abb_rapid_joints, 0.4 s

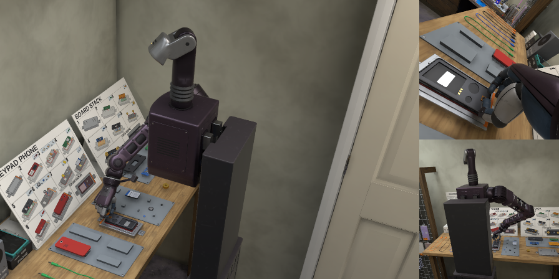R joints 44 43 -96 93 89 -30 -50, 331 -73 882, -11 2 -99, 7 100 1, 5, tips 15 27 90, 15 52 91, 5 36 62, -8 34 55, -18 33 50. Torso joints 877. Base. Camera -373 1086 2077, 25 -81 -53, -93 -34 9
MoveAbsJ [44.3,43.0,-95.5,92.6,88.7,-30.0,-50.0], vmax, fine, tool0;
g_MoveTo 4.6;
Set_thumb [14.9,26.9,90.1];
Set_index [15.2,51.8,91.5];
Set_middle [5.3,36.3,62.0];
Set_ring [-8.4,34.0,55.3];
Set_little [-18.2,33.1,50.0];
Set_torso [877.2];
Set_base [0.0,0.0,0.0];

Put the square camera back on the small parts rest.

MoveAbsJ [43.3,42.3,-95.3,90.9,89.5,-29.5,-51.7], vmax, fine, tool0;
g_MoveTo 4.3;
Set_index [15.1,52.0,91.5];
Set_middle [5.2,36.3,62.1];
Set_little [-17.9,32.7,49.7];
